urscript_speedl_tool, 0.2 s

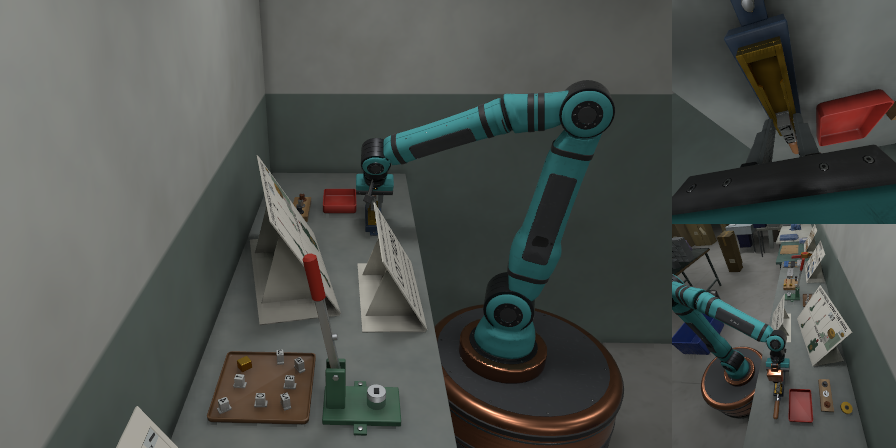R 113 743 1607, 2 88 48, -100 0 5, 27. Base. Camera 795, 0 45 89, 100 1 0

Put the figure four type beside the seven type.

speedl(in_tool([-0.020, 0.015, -0.098, -0.03, 0.01, -0.08]), a=5)
rq_move(193)
set_base([0.000, 0.000, 0.00])
